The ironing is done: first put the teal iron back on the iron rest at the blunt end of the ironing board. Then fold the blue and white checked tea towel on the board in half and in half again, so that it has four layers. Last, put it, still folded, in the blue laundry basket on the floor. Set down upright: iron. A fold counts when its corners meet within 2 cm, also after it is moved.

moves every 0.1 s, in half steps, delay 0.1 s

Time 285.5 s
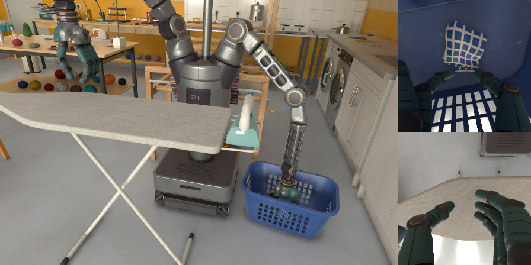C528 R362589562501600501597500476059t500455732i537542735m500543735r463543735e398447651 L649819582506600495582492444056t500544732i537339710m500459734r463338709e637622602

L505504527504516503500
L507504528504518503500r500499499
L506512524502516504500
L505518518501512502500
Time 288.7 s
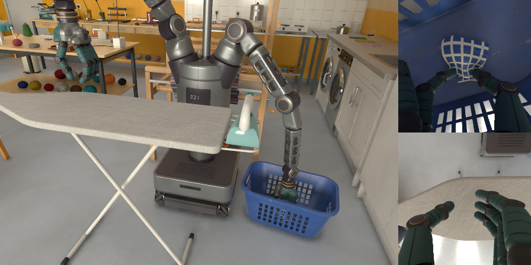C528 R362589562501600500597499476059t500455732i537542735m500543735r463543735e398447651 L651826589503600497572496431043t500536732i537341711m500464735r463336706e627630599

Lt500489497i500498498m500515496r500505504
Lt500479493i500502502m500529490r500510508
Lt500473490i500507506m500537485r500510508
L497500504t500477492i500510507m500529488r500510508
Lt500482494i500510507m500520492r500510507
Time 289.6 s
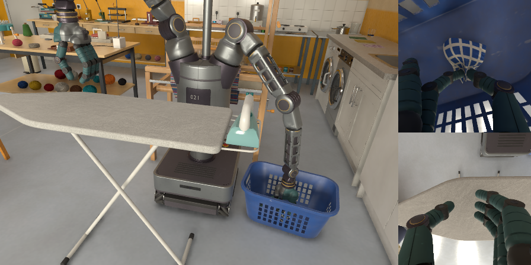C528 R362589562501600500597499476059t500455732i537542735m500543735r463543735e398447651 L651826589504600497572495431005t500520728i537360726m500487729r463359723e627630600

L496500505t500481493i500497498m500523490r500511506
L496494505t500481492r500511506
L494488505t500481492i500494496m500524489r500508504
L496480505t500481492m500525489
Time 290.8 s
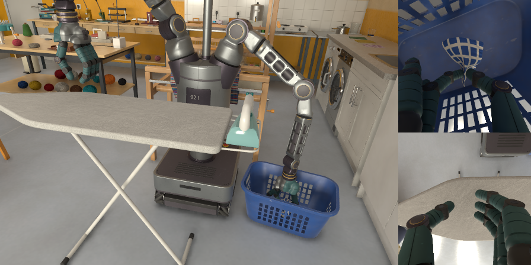C528 R362589562501600501597499476059t500455732i537542735m500543735r463543735e398447651 L650809589504600497572495431002t500518730i537364728m500487731r463376732e649612607

L489416510504500507500
L489416506t500479490m500529486
L491422509504498507500
L493436508
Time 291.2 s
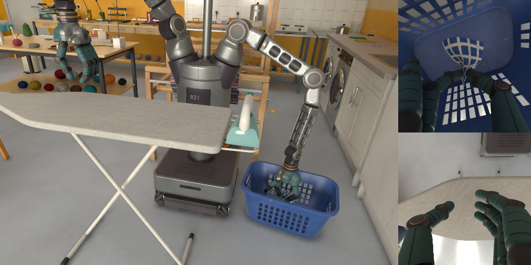C528 R362589562501600501597499476059t500455732i537542735m500543735r463543735e398447651 L648792590502600498572497431002t500517730i537364728m500487731r463376732e659596609

L494454505
L495474507
hold
hold
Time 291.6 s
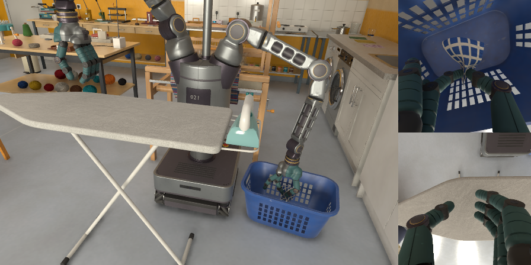C528 R362589562501600501597500476059t500455732i537542735m500543735r463543735e398447651 L647783591500600499573499431002t500517730i537364728m500487731r463376732e663587608

hold
hold
hold
hold
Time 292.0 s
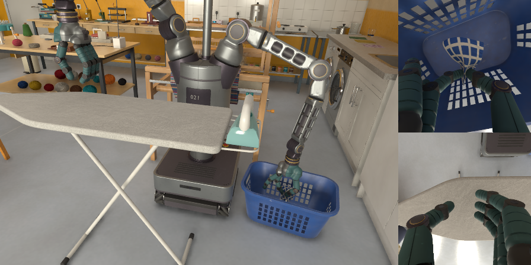C528 R362589562501600501597500476059t500455732i537542735m500543735r463543735e398447651 L647783591500600500573500431002t500517730i537364728m500487731r463376732e663587607

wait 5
R499494503 L500494500
R499486503e498492496 L500486500e494490488
R498476501e498480496 L500474500e494478488
R498464501e497466495 L500462500e495466491
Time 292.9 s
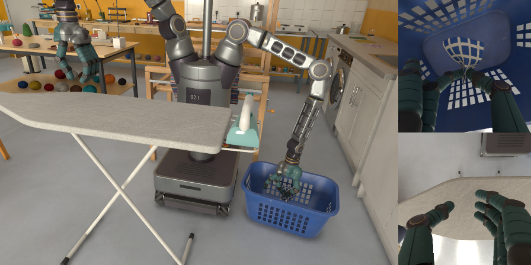C528 R363589562501600501597500476059t500455732i537542735m500543735r463543735e398447652 L647782591500600500573500431002t500517730i537364728m500487731r463376732e663586606

R499456503e498460496 L499456503e497460495
R499446503e500456500 L498448501e500452496
R499444503e500456500 L500444500e501450497
R499448503e499456498 L500444500e501450497
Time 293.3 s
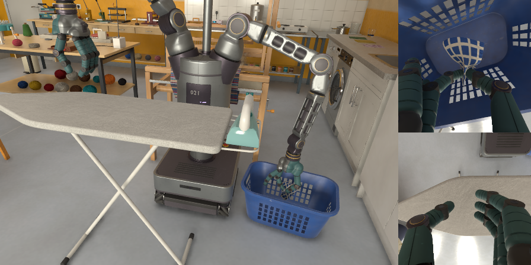C528 R362580562501600500597500476059t500455732i537542735m500543735r463543735e398439652 L647774591500600500573500431002t500517730i537364728m500487731r463376732e663578606

R499452503e498456496 L499450503e498454496
R499454503e498458496 L496454502e497458495
R499452503e498458496 L498454501e498458496
R499454503e498458496 L498454501e498458496
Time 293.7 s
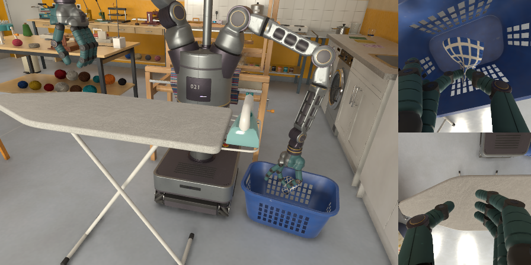C528 R362570562501600500597499476059t500455732i537542735m500543735r463543735e399430652 L647764591500600500573500431002t500517730i537364728m500487731r463376732e663568606

R498454501e498458496 L501452502e498456496
R499456503e495460496 L501454502e498458496
R499454503e496458497 L500452500e499456498
R499454503e498458496 L498454501e496458497
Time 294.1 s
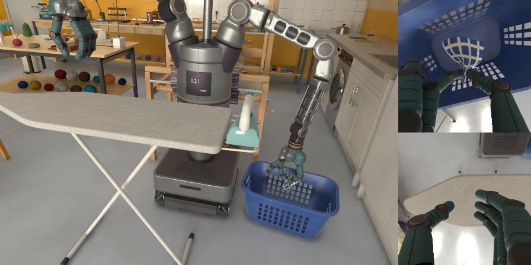C528 R363562562501600500597500476059t500455732i537542735m500543735r463543735e399421652 L647755591500600500573500431002t500517730i537364728m500487731r463376732e663559606

R499452503e498458496 L498452501e498458496
R499456503e497458495 L498454501e498460496
R499454503e497458495 L500452500e498458496
R499454503e497458495 L501454502e498458496
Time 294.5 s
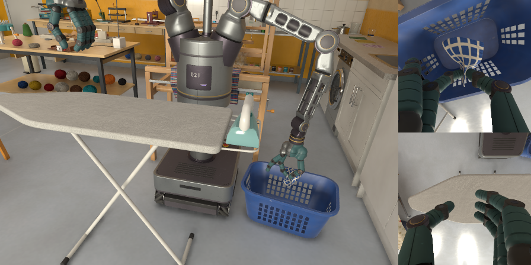C528 R362553562501600501597500476059t500455732i537542735m500543735r463543735e399412652 L647746591500600500573500431002t500517730i537364728m500487731r463376732e663550606

R499452503e498458496 L501452502e498456496
R499454503e498458496 L499454503e498458496
R499456503e496458497 L498454501e498458496
R497454504e496458497 L498452501e498458496
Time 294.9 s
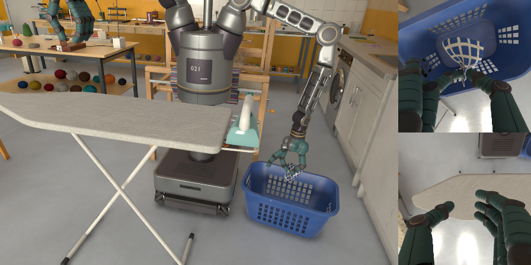C528 R363543562501600500597500476059t500455732i537542735m500543735r463543735e399401652 L647736591500600500573500431002t500517730i537364728m500487731r463376732e663539606

R497452504e498458496 L500450500e498456496
R499454503e497458495 L500454500e498460496
R501464502e494460492 L501464502e494468496
R499474503e494470492 L498474501e493478495
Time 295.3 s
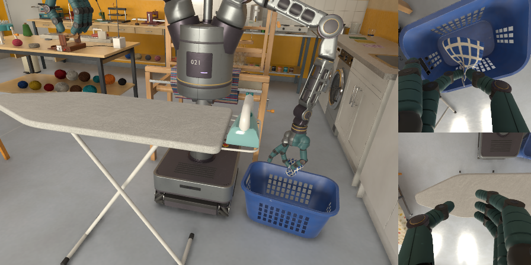C528 R363535562501600500597499476059t500455732i537542735m500543735r463543735e399394652 L647728591500600500573500431002t500517730i537364728m500487731r463376732e663532606

Re495484494 L500484500e495488496
Le499496498
R499496503
hold
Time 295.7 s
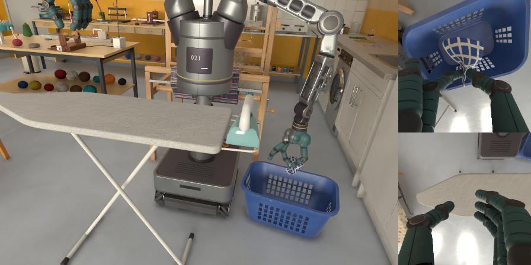C528 R363532562501600501597499476059t500455732i537542735m500543735r463543735e398390651 L647726591500600500573500431002t500517730i537364728m500487731r463376732e662529605

hold
hold
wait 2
L497474499
L496448497
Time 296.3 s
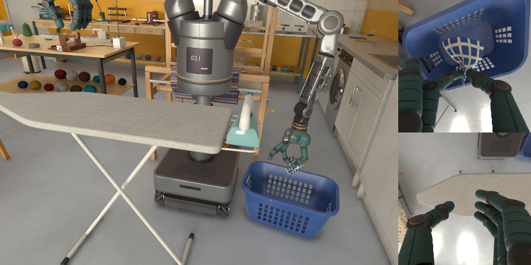C528 R363532562501600501597500476059t500455732i537542735m500543735r463543735e398390651 L647725591500600500573500431002t500517730i537364728m500487731r463376732e663528606

L496418493e522426495
L493400490501498502500e522412491
L492386488
L492382488503498501500
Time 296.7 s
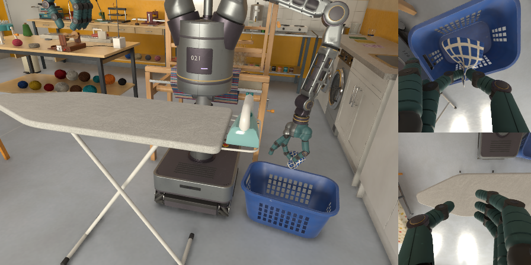C528 R363532562501600501597500476059t500455732i537542735m500543735r463543735e398390651 L646712589501600499573499431002t500517730i537364728m500487731r463376732e667517607

L488382486501498502500
L486382485501498502500
L483382484501496502500
L478382480
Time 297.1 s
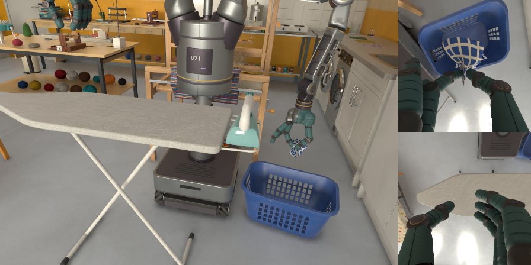C528 R363532562501600501597500476059t500455732i537542735m500543735r463543735e398390651 L645689586501600499574499432002t500517730i537364728m500487731r463376732e670495606

L475384477504496503500
L471386474
L467388472503496501500
L463390472501496502500e463394467
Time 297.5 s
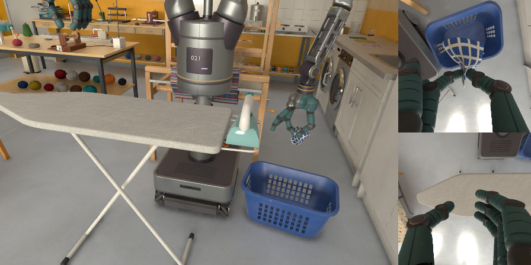C528 R363532562500600501597500476059t500455732i537542735m500543735r463543735e398390651 L640663580501600500575499434002t500517730i537364728m500487731r463376732e665467600

L459392469501496502500e455396465
L458392466501496502500e446396460
L454396463503496501500e437398456
L451396462503494501500e428398456
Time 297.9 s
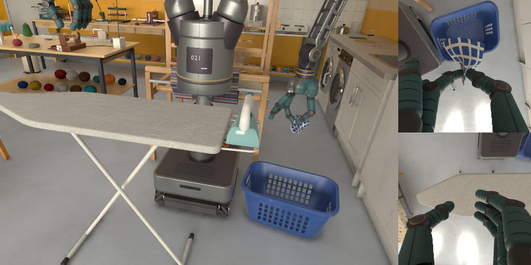C528 R363532562501600501597500476059t500455732i537542735m500543735r463543735e398390651 L632642574501600499577499437002t500517730i537364728m500487731r463376732e657446596

L448398460e423400461
L448398460501494502500
L448400459
L443402460501494502500
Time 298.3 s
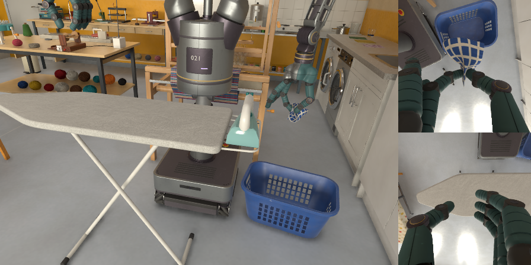C528 R362532562500600501597500476059t500455732i537542735m500543735r463543735e398390652 L624624566501600500579499439002t500517730i537364728m500487731r463376732e647431592

L439404460503494501500
L433408462503494501500
L424414467503496501500e457446513
L419418470500494500500e462454513
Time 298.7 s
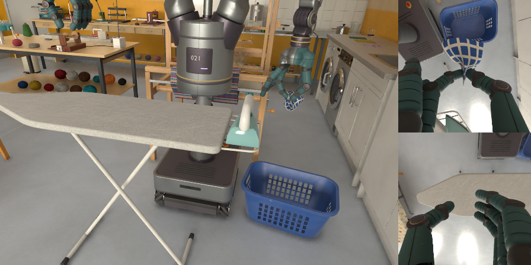C528 R362532562500600501597500476059t500455732i537542735m500543735r463543735e398390652 L612605558500600500582500443002t500517730i537364728m500487731r463376732e633414593

L413422471500494500500e462458509
L408428473501494502500e459464503
L400436477501494502500e460472496
L396444482501494502500e461478491
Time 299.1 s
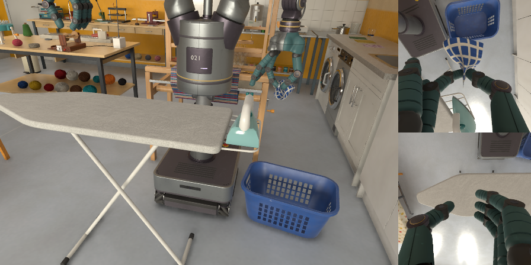C528 R362532562501600501597500476059t500455732i537542735m500543735r463543735e398390651 L595590552501600500584499446002t500517730i537364728m500487731r463376732e624404595

L392450486501494502500
L388456488502494504500
L385462492502494504500
L385466492499494503500
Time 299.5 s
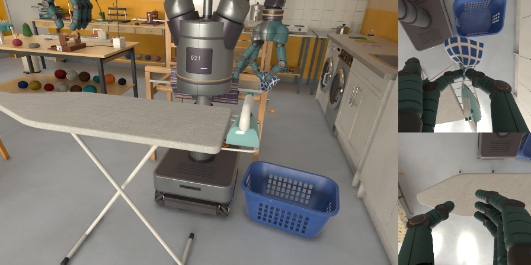C528 R362532562501600501597500476059t500455732i537542735m500543735r463543735e398390652 L574580549501600500587499450002t500517730i537364728m500487731r463376732e616400593

L385470494499492503500
L385470492501494502500
L387474491502494504500
L385478487502494504500e462520448
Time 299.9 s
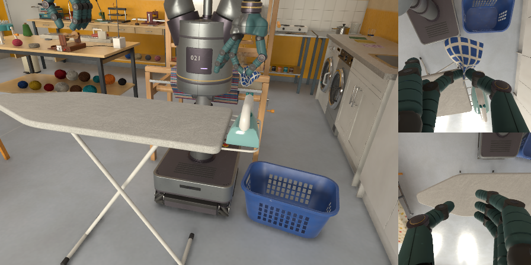C528 R362532562500600500597500476059t500455732i537542735m500543735r463543735e398390652 L548573547502600500589498455002t500517730i537364728m500487731r463376732e604399584

L385484487501494502500e456524441
L385486483499494503500e451528440
L386492480499494503500
L387496477499492503500
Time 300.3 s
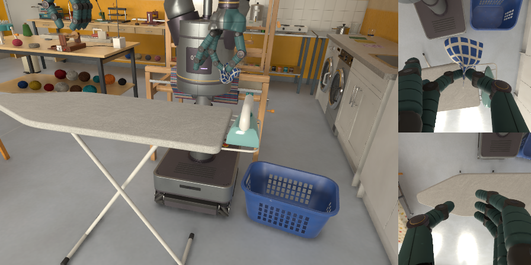C528 R362532562500600500597500476059t500455732i537542735m500543735r463543735e398390652 L528570544502600500591499459002t500517730i537364728m500487731r463376732e597402576

L388500475499494503500
L389504472499494503500
L390510469497494504500
L390514466497492504500
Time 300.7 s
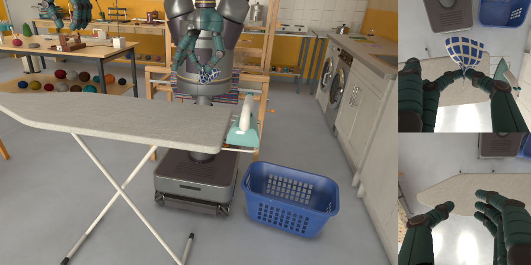C528 R362532562500600500597500476059t500455732i537542735m500543735r463543735e398389652 L502571538502600501593499464002t500517730i537364728m500487731r463376732e578411561

L394518465497494504500e428552447
L396520464497494504500
L396524464497494504500
L395522462497492504500
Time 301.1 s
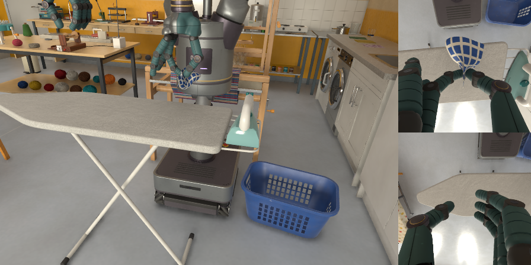C528 R362532562500600500597500476059t500455732i537542735m500543735r463543735e398389652 L482575532502600502595499468002t500517730i537364728m500487731r463376732e566419553

L395522462497494504500
L397522461496494505500
L400522464496494505500e423554477
L411518467495494503500e430552482
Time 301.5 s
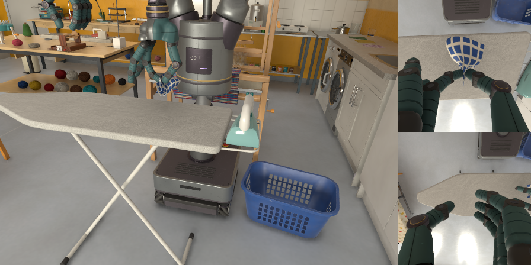C528 R362532562500600500597500476059t500455732i537542735m500543735r463543735e398389652 L461580524502600503596499473002t500517730i537364728m500487731r463376732e549430546

L433512474495496503500
L457508482
L479502490
hold
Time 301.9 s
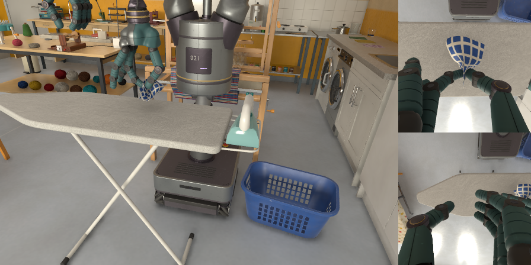C528 R362532562501600500597499476059t500455732i537542735m500543735r463543735e398389652 L445584519502600502597498476002t500517730i537364728m500487731r463376732e535439543

hold
hold
L504496500499498503500
hold
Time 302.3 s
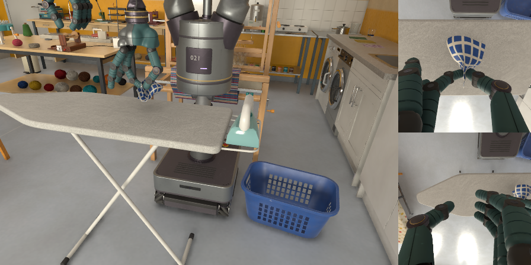C528 R362532562501600500597499476059t500455732i537542735m500543735r463543735e398389652 L444584519501600500597499476002t500517730i537364728m500487731r463376732e536438544

hold
hold
hold
hold
L501514493
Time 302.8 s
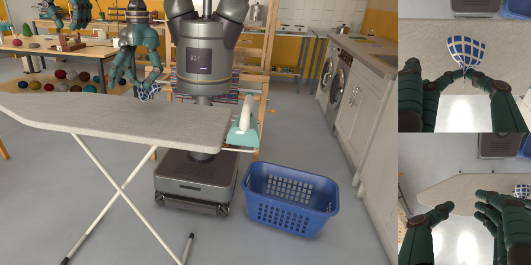C528 R362532562501600500597499476059t500455732i537542735m500543735r463543735e398389652 L445584518500600500597500477002t500517730i537364728m500487731r463376732e537438544

L499532485
L498550479
L497554477
L495552478
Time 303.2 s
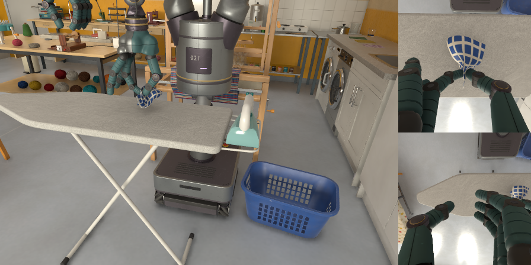C528 R362532562501600500597499476059t500455732i537542735m500543735r463543735e398389652 L444593514501600501597500477002t500517730i537364728m500487731r463376732e534445541

L496544479
L498536483
L499530485
L499528489
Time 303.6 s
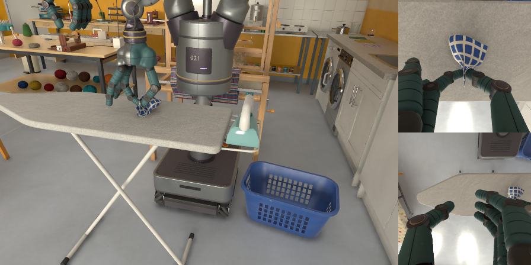C528 R362532562501600500597499476059t500455732i537542735m500543735r463543735e398389652 L443601511501600501597500477002t500517730i537364728m500487731r463376732e531451540

L499522489
L502514495
hold
hold
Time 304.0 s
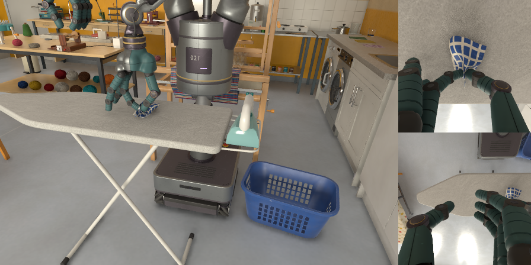C528 R362532562501600500597499476059t500455732i537542735m500543735r463543735e398389652 L442605509501600501597500477002t500517730i537364728m500487731r463376732e529455539

hold
L503498501500500500500
hold
hold
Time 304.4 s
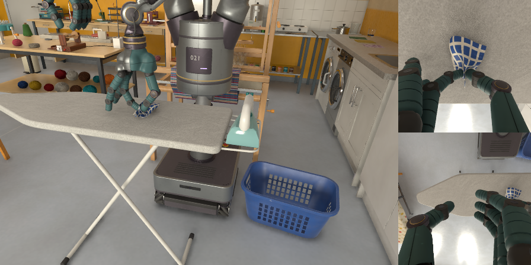C528 R362532562501600500597499476059t500455732i537542735m500543735r463543735e398389652 L442604509501600501597499477002t500517730i537364728m500487731r463376732e529454539

L503498501
Lt500480491i500493495m500528486r500499500
Lt500492496m500514493r500487494
Lt500513501i500483488m500489501r500478488
Lt500526502i500473480m500473503r500471482
Lt500528502m500470504r500479486
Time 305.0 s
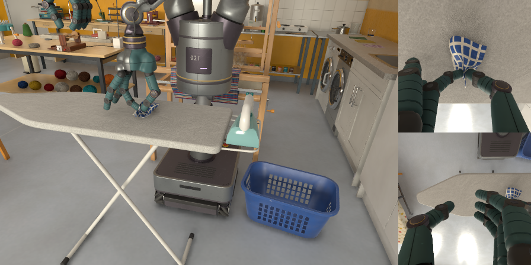C528 R362532562501600500597499476059t500455732i537542735m500543735r463543735e398389652 L442604509501600501597499477012t500522730i537357724m500482731r463360724e529454539

Lt500519501i500485488m500479502r500484488
Lt500508500i500494494m500493501r500489491
Lt500501500i500496496
Lm500501500
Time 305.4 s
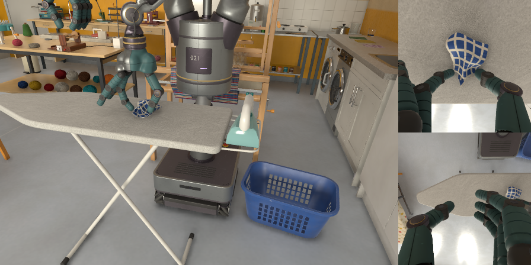C528 R362532562501600500597499476059t500455732i537542735m500543735r463543735e398389652 L442605509501600501597500477060t500545732i537339709m500457735r463338708e530454539

hold
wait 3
L504496503
L504496503498502501500
hold
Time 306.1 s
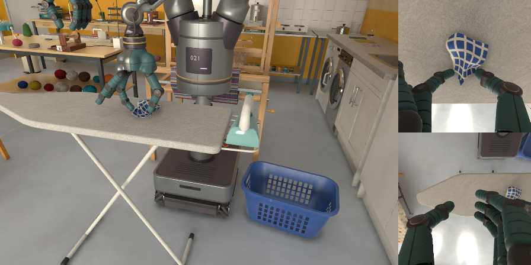C528 R362532562501600500597499476059t500455732i537542735m500543735r463543735e398389652 L442605509501600501597500477058t500545732i537336707m500458735r463337707e530454539

L504496503
hold
hold
L503480501
L503464501
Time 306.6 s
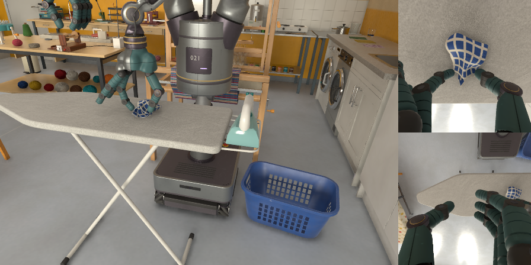C528 R362532562501600500597499476059t500455732i537542735m500543735r463543735e398389652 L442604509500600500597500476058t500545732i537336707m500458735r463337707e530454539

L500452500
L501458502
L501472502
hold
